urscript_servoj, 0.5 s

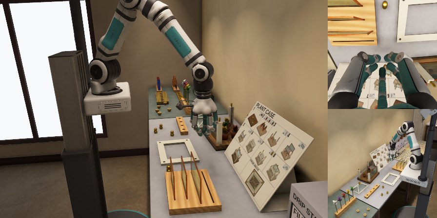R joints 34 26 116 1 37 -65, 455 -264 1010, 2 0 -100, 87 49 2, 23, tips 0 -20 147, 19 -6 147, 12 16 147, -11 16 146, -19 -6 147. Torso joints 790. Base. Camera 158 -1187 1430, 14 94 -31, 99 -16 -5
servoj([0.5976, 0.4590, 2.0189, 0.0246, 0.6501, -1.1337])
rq_move(217)
set_thumb([0.000, -0.020, 0.147])
set_index([0.019, -0.006, 0.147])
set_middle([0.012, 0.016, 0.147])
set_ring([-0.011, 0.016, 0.146])
set_little([-0.019, -0.006, 0.147])
set_torso([0.790])
set_base([0.000, 0.000, 0.0000])

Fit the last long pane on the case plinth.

servoj([0.8280, 0.5861, 1.9111, 0.0095, 0.6427, -1.3624])
set_index([0.020, -0.006, 0.146])
set_ring([-0.012, 0.016, 0.146])
set_little([-0.019, -0.006, 0.146])
